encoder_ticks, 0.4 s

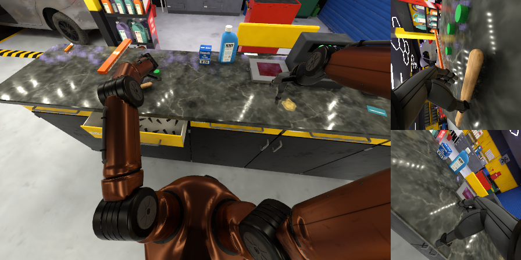R joints -36 8 -43 107 -14 28 -2, 494 -262 197, 0 0 -100, 100 0 0, 81, tips 13 -10 103, 18 89 104, 3 90 105, -11 90 102. L joints 8 59 -5 49 -70 57 41, 650 432 51, -30 48 -82, -85 -52 0, 58, tips 12 -4 105, 17 -75 106, 3 -75 105, -11 -75 102. Torso joints 223. Camera 50 7 563, 53 6 -84, 12 -99 0
1644,2144,1556,3266,1883,2368,2029,81,13,-10,103,18,89,104,3,90,105,-11,90,102,2137,2720,1989,2607,1252,2694,2513,58,12,-4,105,17,-75,106,3,-75,105,-11,-75,102,223

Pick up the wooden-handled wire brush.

1643,2143,1556,3265,1882,2368,2029,81,13,-10,103,18,89,104,3,90,105,-11,90,102,2237,2584,2065,2753,1296,2553,2567,62,13,-2,105,17,-77,106,3,-77,105,-11,-77,102,223
